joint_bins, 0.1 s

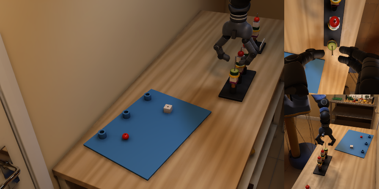R joints 12 137 -79 99 -24 37 -64, 132 -998 164, 0 0 -100, -84 55 0, 38, tips 0 -31 159, 15 30 160, -15 30 160. Torso joints 672. Base. Camera 545 177 897, -3 -81 -58, -99 9 -8

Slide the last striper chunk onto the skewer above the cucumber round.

126 130 134 129 126 131 131 64 128 128 128 128 128 128 128 128 128 128 128 128 128
